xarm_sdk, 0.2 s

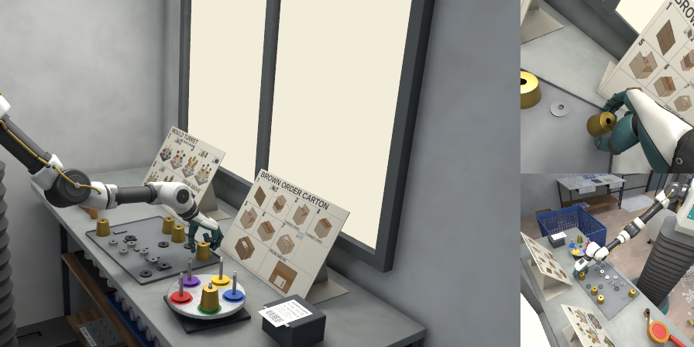R 526 -532 43, -1 0 -100, 87 -50 -1, 52, tips 15 14 124, 24 80 126, 6 80 126, -10 40 66, -21 39 59. Base. Camera -797 -1441 827, 83 46 -31, 50 -86 7
arm.set_servo_cartesian([525.6, -531.5, 43.0, -179.5, -0.1, 60.2])
arm.set_gripper_position(457)
arm.move_thumb(14.9, 13.5, 124.4)
arm.move_index(23.7, 80.1, 125.7)
arm.move_middle(6.1, 80.1, 125.6)
arm.move_ring(-9.6, 40.1, 65.6)
arm.move_little(-21.0, 38.7, 59.2)
base.move(0.0, 0.0, 0.0)

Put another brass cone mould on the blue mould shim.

arm.set_servo_cartesian([525.9, -531.6, 40.7, -179.5, -0.1, 60.2])
arm.set_gripper_position(392)
arm.move_thumb(14.9, 18.5, 124.4)
arm.move_index(23.7, 75.1, 125.7)
arm.move_middle(6.1, 74.1, 125.6)
arm.move_ring(-9.7, 40.2, 65.2)
arm.move_little(-20.7, 38.7, 59.2)
base.move(0.0, 0.1, 0.0)
